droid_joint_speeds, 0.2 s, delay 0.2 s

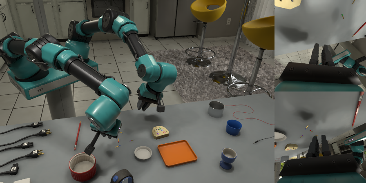R joints -5 72 35 3 94 69, 775 -152 874, -38 34 -86, -84 -52 16, 12. L joints -13 69 47 1 86 -17, 745 55 880, -38 -25 -89, -47 -78 41, 13. Camera 1306 -515 1451, -61 59 -53, 69 72 1

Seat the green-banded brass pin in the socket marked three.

[0.14, -0.08, 0.12, 0.17, 0.07, 0.21, 0.87, -0.18, -0.02, 0.21, -0.22, -0.32, -1.07, 0.87]
